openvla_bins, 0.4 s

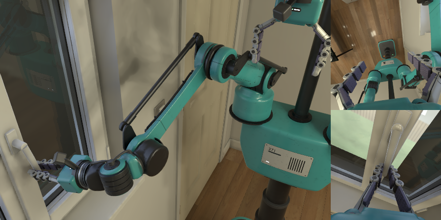R -338 159 846, -88 2 47, 34 -66 67, 16. L 264 -95 705, 1 82 57, -88 -27 40, 116. Camera 1989, -1 -82 -57

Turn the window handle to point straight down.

125 131 124 111 124 135 2 128 128 128 128 128 128 255
